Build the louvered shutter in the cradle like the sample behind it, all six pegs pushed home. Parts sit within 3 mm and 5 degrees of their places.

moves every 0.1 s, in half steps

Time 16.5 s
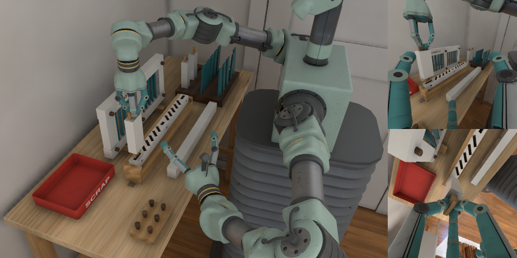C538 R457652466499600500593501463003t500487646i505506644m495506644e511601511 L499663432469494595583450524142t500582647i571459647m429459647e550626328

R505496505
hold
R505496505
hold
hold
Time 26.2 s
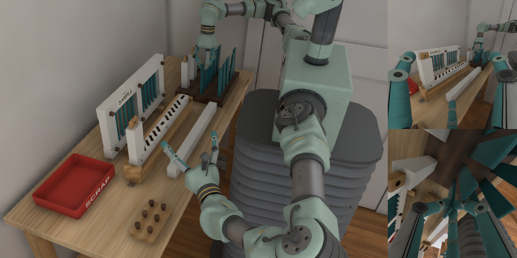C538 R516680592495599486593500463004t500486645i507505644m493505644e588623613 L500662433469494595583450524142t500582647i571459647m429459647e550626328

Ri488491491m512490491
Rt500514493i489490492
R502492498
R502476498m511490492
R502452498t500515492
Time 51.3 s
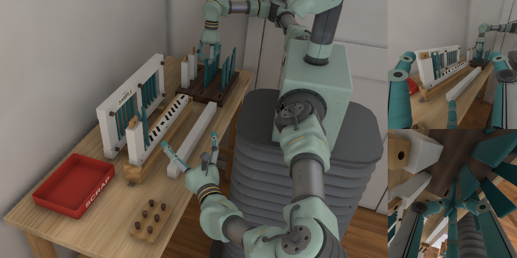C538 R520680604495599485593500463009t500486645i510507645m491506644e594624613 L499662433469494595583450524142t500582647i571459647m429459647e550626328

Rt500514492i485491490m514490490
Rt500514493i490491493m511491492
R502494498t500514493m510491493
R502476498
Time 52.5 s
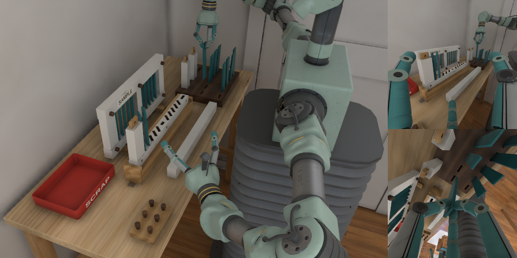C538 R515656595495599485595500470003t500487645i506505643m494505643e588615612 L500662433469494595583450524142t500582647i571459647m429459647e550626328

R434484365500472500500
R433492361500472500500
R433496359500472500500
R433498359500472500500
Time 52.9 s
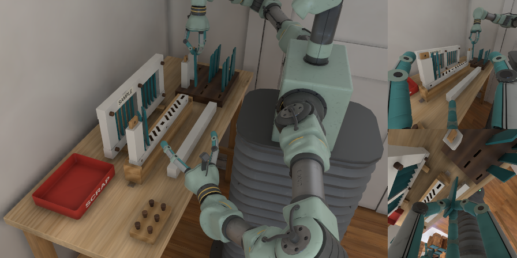C538 R505655574498599485599500484003t500487645i506505643m494505643e573611608 L499662433469494595583450524142t500582647i571459647m429459647e550626328

R433500359498472500500
R433498361498472502500
R433498361498472502500
R433498361498472502500
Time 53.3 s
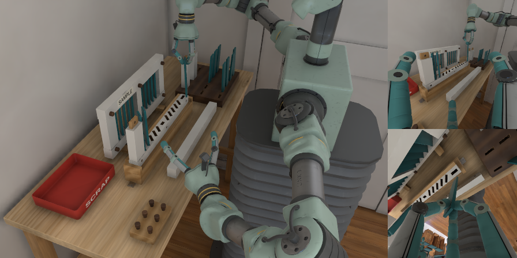C538 R496655556500599485600500497003t500487645i506505643m494505643e556609601 L499663433469494595583450524142t500582647i571459647m429459647e550626328

R433498361500472500500
R433498361500472500500
R433498361500472500500
R433498361500472502500
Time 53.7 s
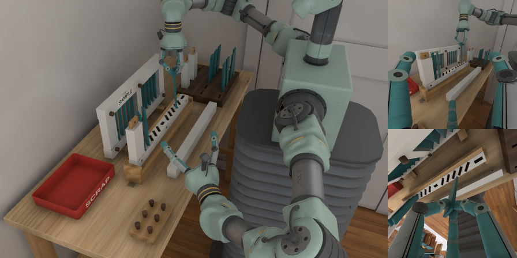C538 R484655533503599485599499513003t500487645i506505643m494505643e538607588 L499663433469494595583450524142t500582647i571459647m429459647e550626328

R433498361498474502500
R433498361498474502500
R434498363498472502500
R434498363500472502500
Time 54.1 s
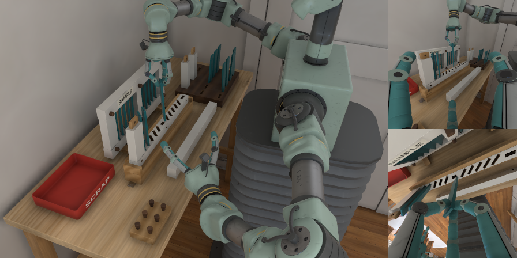C538 R474655512505599485596500527003t500487645i506505643m494505643e524606571 L499663433469494595583450524142t500582647i571459647m429459647e550626328

R436498368500472502500
R446500385500478502500
R458504409500482502500
R476504444
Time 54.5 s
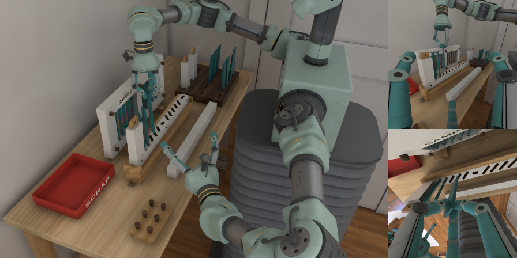C538 R465656494506599486592500538003t500487645i506505643m494505643e515605551 L499663432469494595583450524142t500582647i571459647m429459647e550626328

hold
R497500492
hold
hold
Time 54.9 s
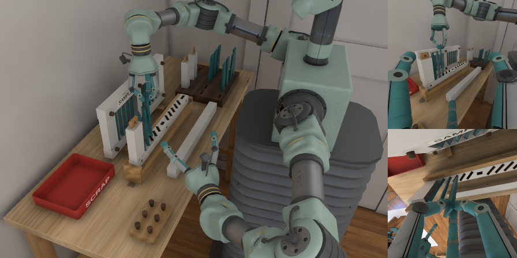C538 R464656492506599486592500540003t500487645i506505643m494505643e513605547 L500662433469494595583450524142t500582647i571459647m429459647e550626328

hold
hold
R504502501
R506506501498500502500
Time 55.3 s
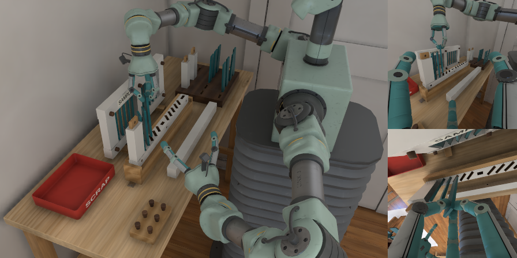C538 R464656492506599486592500540003t500487645i506505643m494505643e513605547 L499663433469494595583450524142t500582647i571459647m429459647e550626328

R506510501
R508510501
R508512503
R506512503
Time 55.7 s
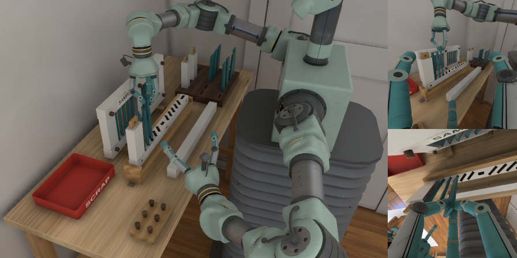C538 R464658492505599485592501540003t500487645i506505643m494505643e513607549 L499663433469494595583450524142t500582647i571459647m429459647e550626328

R504512503
R504512501
R504512501
R504512501
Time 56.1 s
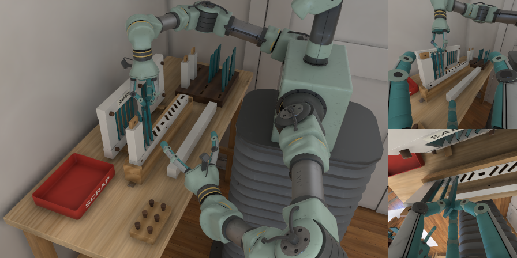C538 R465661492505599485592501540003t500487645i506505643m494505643e513608549 L499663433469494595583450524142t500582647i571459647m429459647e550626328

R504512503
R504512503
R504512503
R504512503
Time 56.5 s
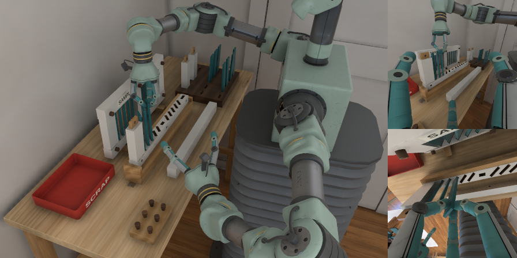C538 R465663492505599485592501539003t500487645i506505643m494505643e513609550 L499663433469494595583450524142t500582647i571459647m429459647e550626328

R504512501
R504512501
hold
R504504503
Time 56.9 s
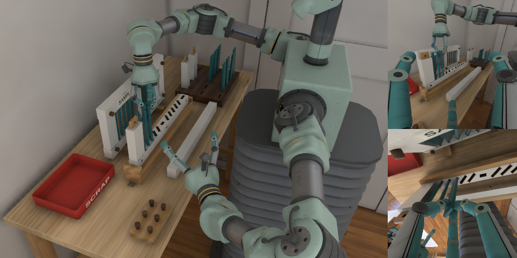C538 R465665492505599485592501539003t500487645i506505643m494505643e513611550 L499663433469494595583450524142t500582647i571459647m429459647e550626328

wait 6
R504498503
hold
hold
Rt500507497i495495497m506495496
Rt500499500i499500500m501500500
Rt500498500i501501500m499501500
Rt500498500i502501500m498501500
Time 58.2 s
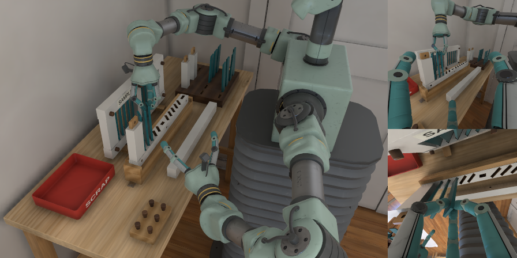C538 R465665492505599485592501539007t500485646i507506643m493506644e513611550 L499663433469494595583450524142t500582647i571459647m429459647e550626328

Rt500498500i503501500m497501500
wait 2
Rt500499500i504502501m496502501
Rt500498500i505502502m494502502
Ri506502502m494502502
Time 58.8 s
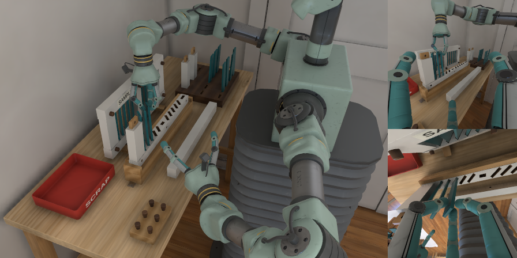C538 R465665492505599485592501539015t500483646i512508644m488508644e513611550 L499663433469494595583450524142t500582647i571459647m429459647e550626328

Rt500498501m495502502
Ri503501501
R502492502t500499501i502501501
R502486500
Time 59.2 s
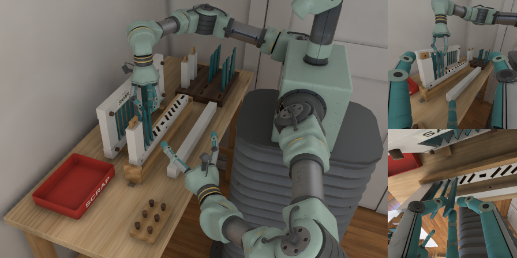C538 R465665492505599485592501539022t500481647i516510646m483510646e513611550 L499663433469494595583450524142t500582647i571459647m429459647e550626328

R502468502
R503446505
R519440525500504502500
R544456557500512500500
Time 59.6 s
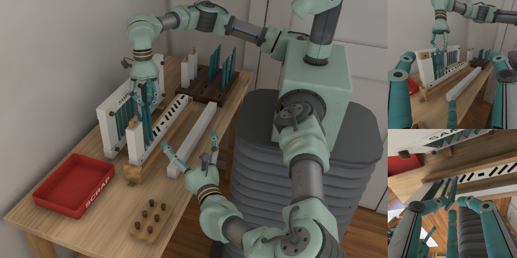C538 R465660493505599485592501539023t500480647i517510646m483510646e513607550 L499663433469494595583450524142t500582647i571459647m429459647e550626328

R568480590500520500500t500499500i501500500m499500500
R585498615498524500500
R592506624498526500500
R595510627498526500500
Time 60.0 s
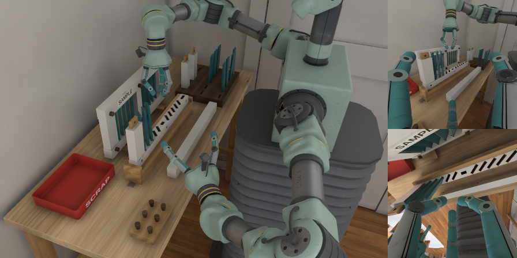C538 R475658507503599484596502529024t500480647i517510646m483510646e522607568 L499663433469494595583450524142t500582647i571459647m429459647e550626328

R595510625500526498500
R595508625500526498500
R595508625500528498500
R595508627500528498500
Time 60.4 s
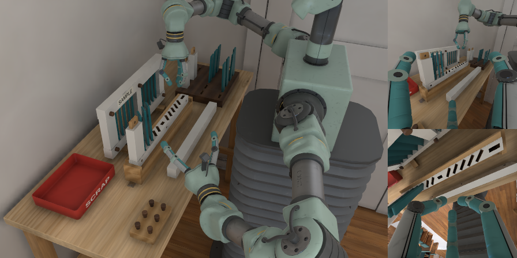C538 R489659526501599484599502516024t500479647i517510646m482510646e536609587 L499663433469494595583450524142t500582647i571459647m429459647e550626328

R595510627500528498500
R595510627500526498500
R595510627502526498500t500499500i501501500m499501500
R595510625502526498500
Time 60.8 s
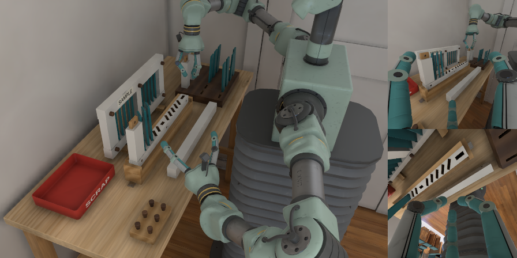C538 R502661545499599484600501502025t500479647i518510646m482510646e555612601 L500663433469494595583450524142t500582647i571459647m429459647e550626328

R595510625500526498500
R595510625500526498500
R595510625500528498500
R593510624500528500500
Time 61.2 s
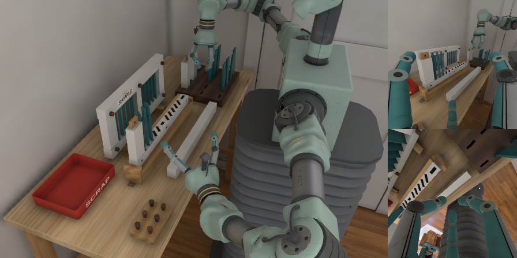C538 R516663563497599484599501488027t500479647i518511646m482511646e576616610 L500662433469494595583450524142t500582647i571459647m429459647e550626328

R593510624500528500500
R593510624500526500500
R593512624502526498500i501500500
R594514622502526498500
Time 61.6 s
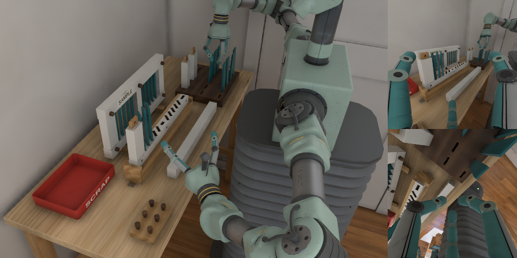C538 R530664582495599484597501474027t500479647i519511646m482511646e598621613 L500662433469494595583450524142t500582647i571459647m429459647e550626328

R582524607502522498500
R562538577500518498500
R538542548
hold
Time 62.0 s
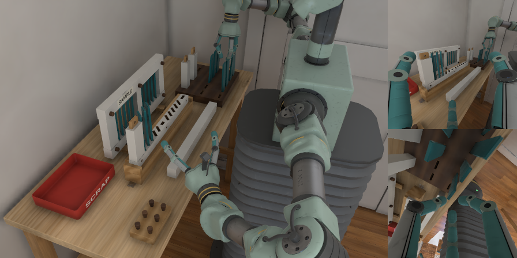C538 R540669596494599485593500464027t500479647i519511646m482511646e612626612 L500662433469494595583450524142t500582647i571459647m429459647e549626328

R507516509502502500500
hold
R502500498
hold
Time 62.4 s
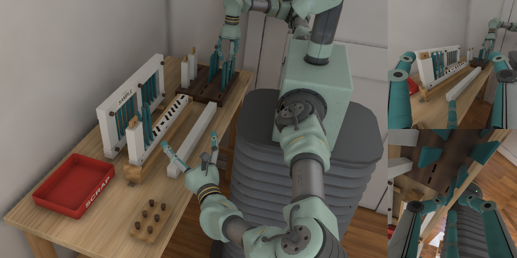C538 R541672597494599486593500463027t500479647i519511646m482511646e613626612 L499662433469494595583450524142t500582647i571459647m429459647e549626328

hold
R500518498
R498538498t500505500i497498500m503498500
R501548496i496498500m504498500
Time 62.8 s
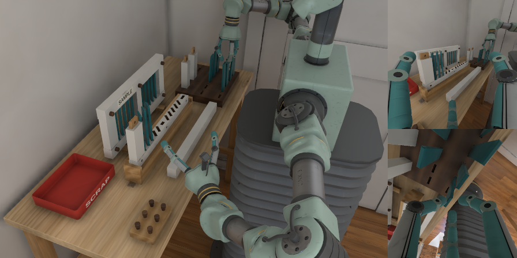C538 R541674597494599486593500463026t500480647i519511646m482511646e613627612 L500662433469494595583450524142t500582647i571459647m429459647e549626328

R503544496t500505500i496498500m504498500
R503528496t500503500i496498500m504498500
R503514496500500500500t500503499i497498499m503498499
Rt500508496i491495495m509494495
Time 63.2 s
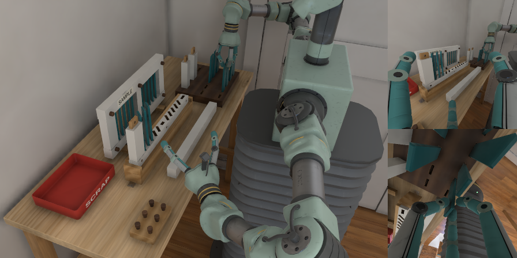C538 R541679597494599486593500463015t500485647i514508646m487508646e614628612 L500662433469494595583450524142t500582647i571459647m429459647e549626328

R502500498t500502499i498499499m502499499
Rt500506497i493496496m507496496
Rt500512494i487492493m512492493
Rt500515492i484490490m515490490
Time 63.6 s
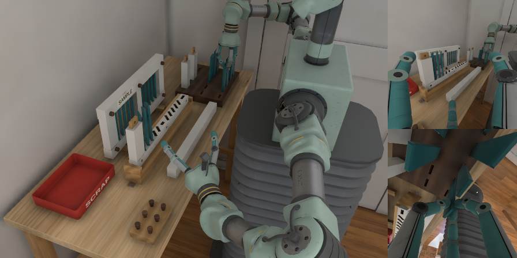C538 R541680597494599486593500463005t500488645i508506643m493506643e614628612 L500662433469494595583450524142t500582647i571459647m429459647e549626328

Ri488490492m511490492
Rt500512494i494492496m506492496
R502494498t500510495i497493497m503493497
R502474498i497493497
R502450498
R502420500i497492497m503492497
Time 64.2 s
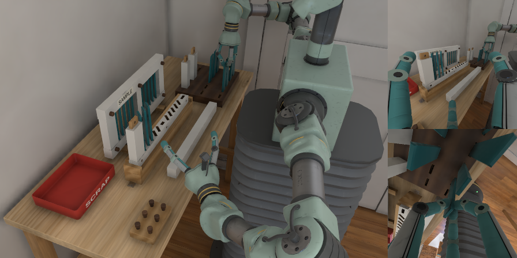C538 R541677597494599486593500463004t500488645i507506643m494506643e614627612 L500662433469494595583450524142t500582647i571459647m429459647e549626328

R499398496
R487384480500494500500
R470384455500490500500t500510495i493495495m507494495
R446410424500482498500
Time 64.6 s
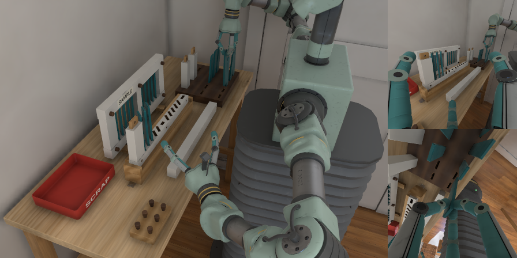C538 R539662595494599486594500465004t500487646i507505643m494505643e609624613 L500662433469494595583450524142t500582647i571459647m429459647e549626328

R425442399502476498500e385448500
R412472380500472498500
R405488371500470500500
R406496367500470502500
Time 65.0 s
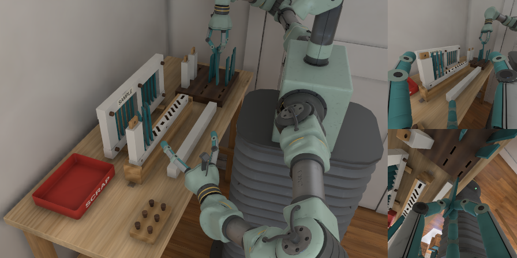C538 R527655579497599486597500477003t500487646i506506643m494506643e591617612 L499663433469494595583450524142t500582647i571459647m429459647e550627328

R406498367500470502500
R406500367500470502500
R404498367498470502500
R404500367498470500500
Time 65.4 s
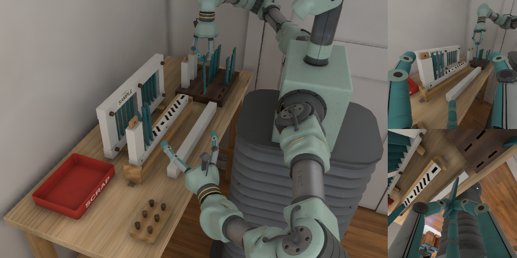C538 R513655560499599486600500493003t500487646i506506643m494506643e569613607 L500662433469494595583450524142t500582647i571459647m429459647e550627328

R404498367498470500500
R404498367498470500500i495494496
R406498367500470502500
R405498369500470502500
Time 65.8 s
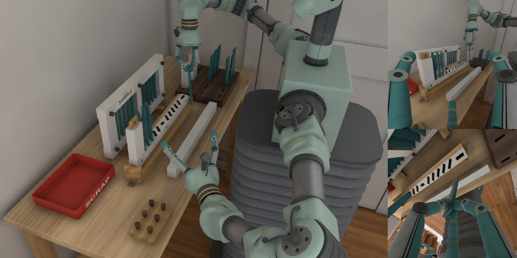C538 R498655540502599485600499508003t500487646i507506643m494506643e547610596 L499663433469494595583450524142t500582647i571459647m429459647e550627328

R405500369500470502500
R405500369500470502500
R405500369500470502500
R405498369500470502500
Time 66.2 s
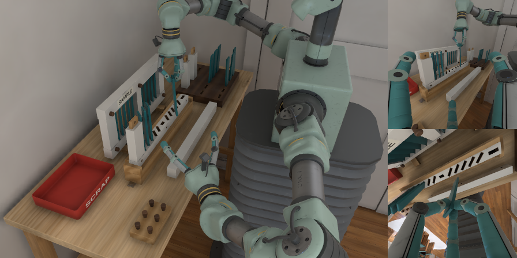C538 R483656520504599486597499524003t500487646i507506643m494506643e529608579 L499663433469494595583450524142t500582647i571459647m429459647e550627328

R407498374500472502500t500511494i492494494m508493494
R420502392500474502500t500513493i490492493m510492493
R437506414500480502500t500515492i488491491m512491491
R461506446i489491492
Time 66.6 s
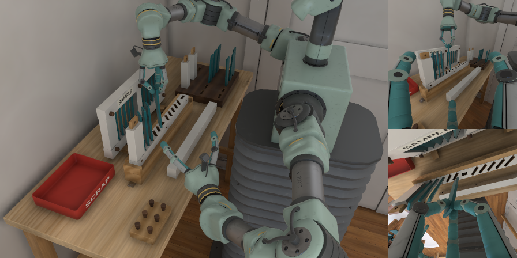C538 R470656502506599487593499537003t500488645i506506643m494506643e517606559 L499663432469494595583450524142t500582647i571459647m429459647e550627328

R482502471498494502500t500510495i494495496m506494496
hold
hold
hold
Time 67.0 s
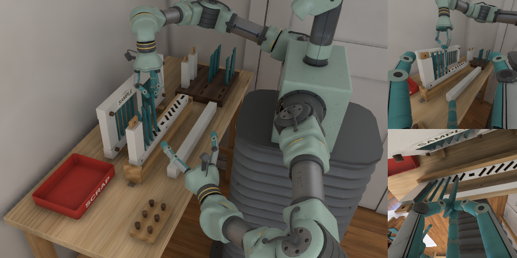C538 R467657499506599486592500540003t500488646i506506643m494506643e515607555 L499662433469494595583450524142t500582647i571459647m429459647e550627328

hold
hold
R502502502498500502500
R501506504495502503500
R501510506495502505500
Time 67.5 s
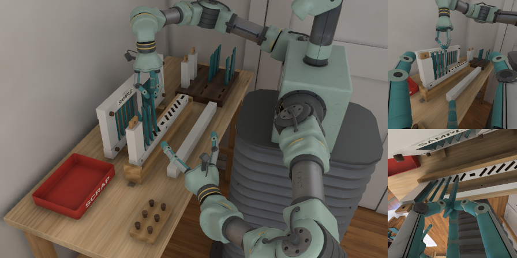C538 R467657499505599485592501540003t500488646i506506643m494506643e515607555 L499663432469494595583450524142t500582647i571459647m429459647e550627328

R503512507495502505500
R503512505
R503514505
R504514503
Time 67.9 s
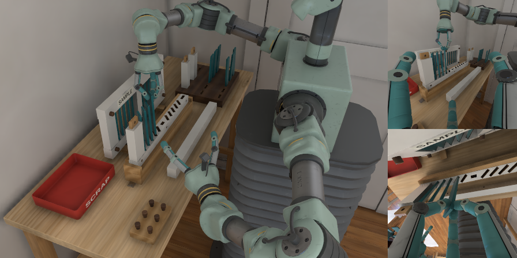C538 R467659499503599483592504539003t500488646i506506643m494506643e516610558 L499662433469494595583450524142t500582647i571459647m429459647e550627328

R504514503
R504514503
R504514503
R504514503
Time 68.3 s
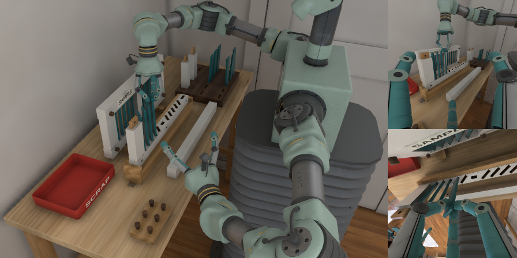C538 R467661499503599483592504539003t500488646i506506643m494506643e516611558 L499663433469494595583450524142t500582647i571459647m429459647e550627328

R504514501
R504514501
R504514501
hold
